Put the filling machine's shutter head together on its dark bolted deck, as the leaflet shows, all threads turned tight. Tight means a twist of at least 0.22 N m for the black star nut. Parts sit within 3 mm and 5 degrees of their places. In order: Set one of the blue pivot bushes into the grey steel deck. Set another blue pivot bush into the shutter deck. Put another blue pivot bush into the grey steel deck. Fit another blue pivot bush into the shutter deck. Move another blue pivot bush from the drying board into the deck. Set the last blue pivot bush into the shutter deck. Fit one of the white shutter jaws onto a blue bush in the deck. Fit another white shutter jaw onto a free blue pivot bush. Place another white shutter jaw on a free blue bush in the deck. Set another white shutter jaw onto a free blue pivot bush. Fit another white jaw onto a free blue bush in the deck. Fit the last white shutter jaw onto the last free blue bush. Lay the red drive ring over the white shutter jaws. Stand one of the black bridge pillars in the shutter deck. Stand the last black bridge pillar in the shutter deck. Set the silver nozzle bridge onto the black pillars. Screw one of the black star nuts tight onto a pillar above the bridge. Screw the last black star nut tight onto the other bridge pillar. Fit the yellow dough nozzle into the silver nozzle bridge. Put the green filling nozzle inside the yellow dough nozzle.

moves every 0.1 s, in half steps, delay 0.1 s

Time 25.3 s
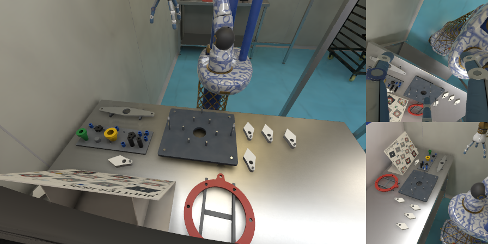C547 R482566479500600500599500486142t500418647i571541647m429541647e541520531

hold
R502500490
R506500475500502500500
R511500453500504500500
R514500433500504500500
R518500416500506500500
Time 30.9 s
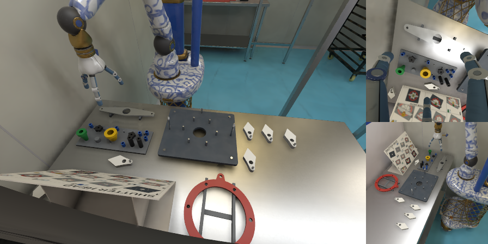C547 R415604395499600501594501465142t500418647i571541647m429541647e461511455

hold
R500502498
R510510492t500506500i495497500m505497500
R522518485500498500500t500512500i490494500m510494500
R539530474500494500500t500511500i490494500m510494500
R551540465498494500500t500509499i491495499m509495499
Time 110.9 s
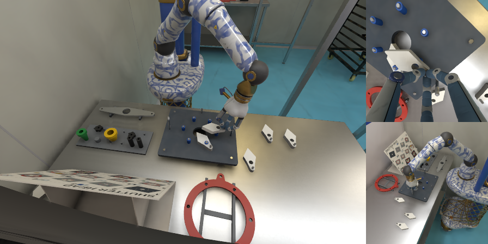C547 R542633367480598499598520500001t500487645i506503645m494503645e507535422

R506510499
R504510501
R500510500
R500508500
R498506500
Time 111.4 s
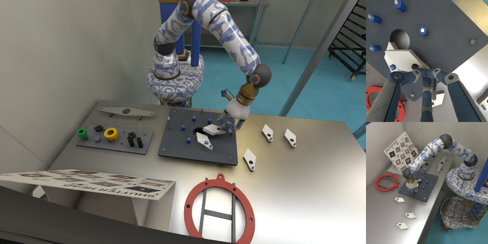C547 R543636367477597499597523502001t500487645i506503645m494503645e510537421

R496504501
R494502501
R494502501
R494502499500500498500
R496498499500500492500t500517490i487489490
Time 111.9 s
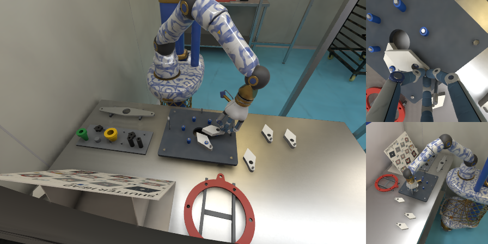C547 R542637367477597499597523502001t500487645i506503645m494503645e509537421

R496498501501500486500
R494498501500500482500
R494498499501500480500
R496498499500500482500
R496502501501500486500
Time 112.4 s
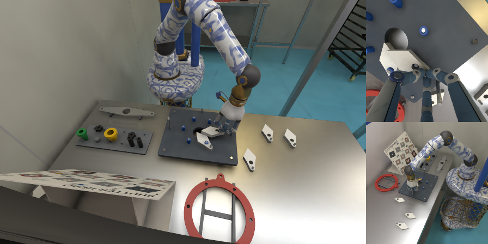C547 R541637367489599499599511502001t500487645i506503645m494503645e503534421

R498506501
R500510500
R500512500i488489491m514487488
R500512500
R500510502
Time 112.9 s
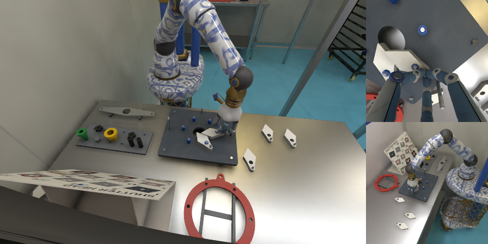C547 R541639367495600500600505502001t500487645i506503645m494503645e501533420

hold
R500502500
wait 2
R500500500t500512493i492493494m510491492
R500498500t500504498i497498498m503497498
Rt500499500i501500500m499500500
Rt500499500i501501500m499501500
R500498500t500499500i501501500m499501500
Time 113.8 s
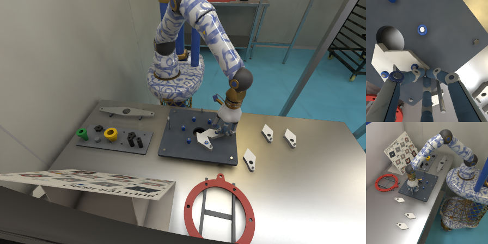C547 R541640367495600500600505502005t500486646i507504645m493504645e501534420

R500496500t500498500i502501500m498501500
R500484500
R500472500i502501500m498501500
R498456501i505503500m495502500
R498444500i505503501m495503501
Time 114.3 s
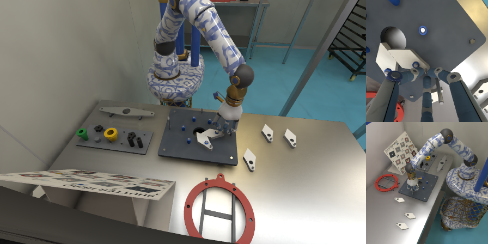C547 R541636367495600500600505502010t500483646i510505645m490506645e500532421

R500444500t500500501i504503501
R500456500t500499501
R500476500i502501501m499501501
R498490500
hold
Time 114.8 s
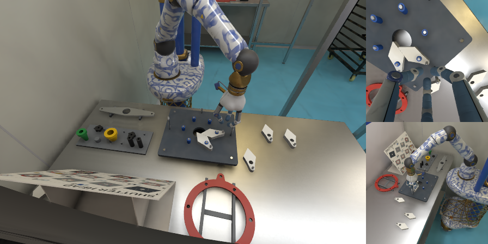C547 R541625367495600500600505502018t500483647i515508646m486508646e498528425

R500500500
Rt500507500i495498500m495503499
Rt500513496i490494495
Rt500514495i490494495m489506504
Rt500514493i490494494m489506503
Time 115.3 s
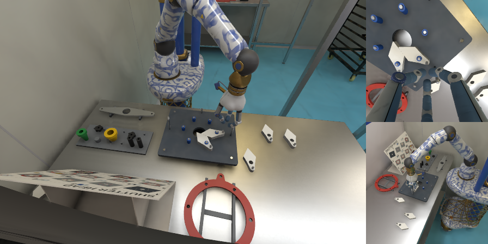C547 R541625367495600500600505502010t500492645i509505644m481511646e498528425

Rt500512494i491494494m489506503
Ri491494494m489506502
Rm489506502
Ri492492494m489507501
Rm489507501
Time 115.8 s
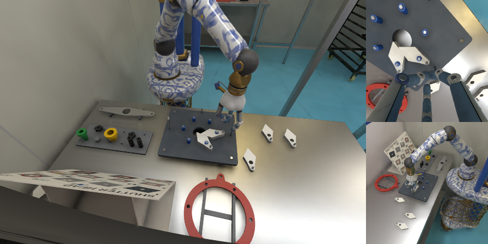C547 R541625367495600500600505502019t500498642i506507644m464521651e498528425

Rm489507500
Rm488506499
Rm488506499
Rm488506498
R496500499m489507498
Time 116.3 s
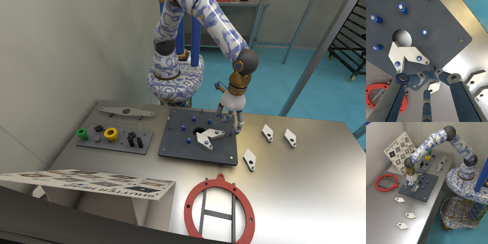C547 R541625367495600500600505502032t500498642i506507644m446531651e498528425

R484496500500502500500m490506497
R466494498498506500500m492505498
R441490496498510500500m494504498
R424486492498512501500m495503499
R401486491498516501500m496502499
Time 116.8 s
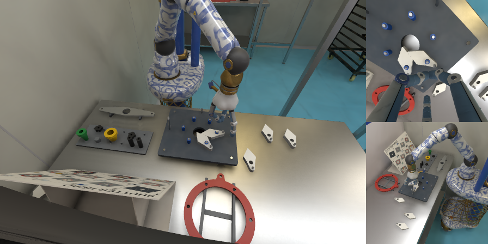C547 R532624366495600499600504497043t500498642i506507644m433539648e495526426

R387488490498518501500m496502499
R381492490498520501500
R379498490498520501500
R379502490498520501500
R380502488498520501500
